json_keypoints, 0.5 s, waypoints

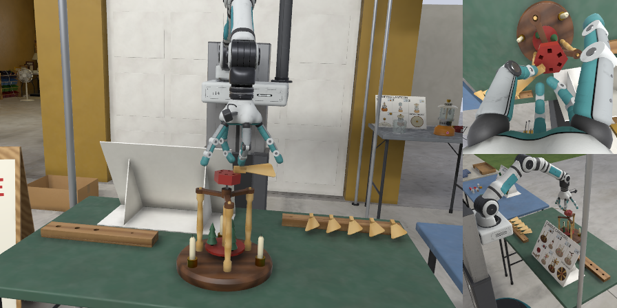R 720 112 288, 3 0 -100, -90 -43 -2, 24, tips 0 -19 146, 95 -31 142, 12 17 147, -11 16 146, -97 -31 142. Base. Camera 1734 235 529, -97 -14 -22, -15 99 3
{"arm": {"points": [716.4, 112.0, 407.6, 739.2, 121.1, 288.1, 699.8, 102.6, 287.1], "thumb": [0.0, -19.3, 146.1], "index": [95.3, -31.4, 142.3], "middle": [12.1, 16.8, 146.8], "ring": [-11.2, 15.7, 146.1], "little": [-96.7, -31.4, 142.0]}, "base": [0.0, 0.0, 0.000]}

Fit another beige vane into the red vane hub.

{"arm": {"points": [631.8, 147.5, 429.1, 674.1, 175.6, 317.1, 644.2, 132.5, 307.7], "thumb": [0.0, -24.7, 146.6], "index": [112.0, -36.9, 130.1], "middle": [14.9, 20.6, 146.9], "ring": [-14.7, 19.9, 147.1], "little": [-111.9, -36.0, 129.9]}, "base": [0.2, 0.2, 0.000]}
